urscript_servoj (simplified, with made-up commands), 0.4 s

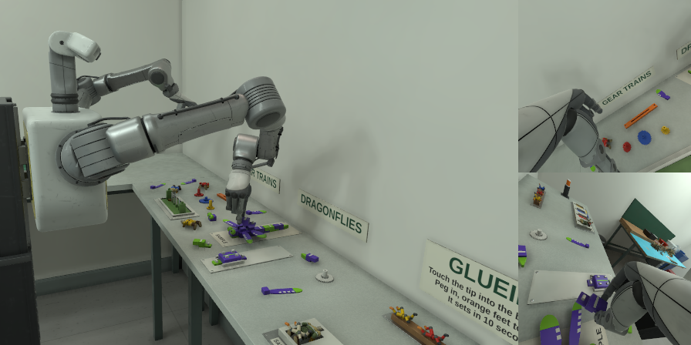R joints 105 37 -114 89 -58 92 11, 511 -125 95, 1 1 -100, -69 -72 -1, 10, tips 15 31 134, 17 66 135, 7 48 68, -11 47 60. L joints 63 95 -36 111 -92 77 -144, 536 365 305, 0 0 -100, -100 0 0, 73, tips 9 10 133, 16 -112 134, 6 -47 80, -11 -44 72. Torso joints 660. Base. Camera -75 -1167 545, 51 82 -25, 85 -52 4
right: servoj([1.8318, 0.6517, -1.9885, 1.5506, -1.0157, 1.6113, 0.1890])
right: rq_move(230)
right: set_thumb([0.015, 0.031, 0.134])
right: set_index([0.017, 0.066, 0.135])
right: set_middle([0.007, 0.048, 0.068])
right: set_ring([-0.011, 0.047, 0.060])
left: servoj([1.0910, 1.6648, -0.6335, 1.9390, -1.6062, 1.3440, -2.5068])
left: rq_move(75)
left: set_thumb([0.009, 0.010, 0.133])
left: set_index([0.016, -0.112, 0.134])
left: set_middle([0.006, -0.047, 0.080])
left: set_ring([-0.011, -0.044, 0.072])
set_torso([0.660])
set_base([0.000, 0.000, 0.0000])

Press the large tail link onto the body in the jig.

right: servoj([1.8636, 0.7806, -2.0520, 1.8740, -1.3812, 1.5280, -0.0910])
right: rq_move(255)
right: set_thumb([0.020, 0.072, 0.114])
right: set_index([0.025, 0.025, 0.112])
right: set_ring([-0.011, 0.046, 0.061])
left: servoj([1.0896, 1.6644, -0.6344, 1.9379, -1.6078, 1.3424, -2.5079])
left: rq_move(74)
left: set_index([0.016, -0.112, 0.135])
left: set_middle([0.006, -0.047, 0.081])
